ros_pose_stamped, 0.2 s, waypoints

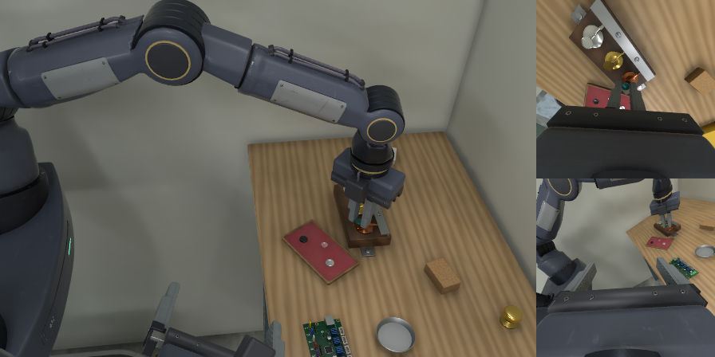R 423 -194 240, 13 93 -34, 89 -26 -38, 110. L 669 99 55, 0 0 -100, 71 -71 0, 14. Camera 437 -515 744, 8 72 -68, 99 -11 0
right_pose: {position: {x: 0.4233, y: -0.1940, z: 0.2398}, orientation: {x: -0.714, y: -0.399, z: -0.347, w: 0.459}}
right_gripper: {position: 0.1100}
left_pose: {position: {x: 0.6686, y: 0.0991, z: 0.0546}, orientation: {x: -0.924, y: -0.383, z: 0.001, w: 0.002}}
left_gripper: {position: 0.0141}

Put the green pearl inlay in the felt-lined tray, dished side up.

right_pose: {position: {x: 0.4232, y: -0.1935, z: 0.2400}, orientation: {x: -0.714, y: -0.399, z: -0.348, w: 0.459}}
left_pose: {position: {x: 0.6520, y: 0.0926, z: 0.0640}, orientation: {x: -0.924, y: -0.382, z: -0.001, w: -0.002}}
left_gripper: {position: 0.0089}
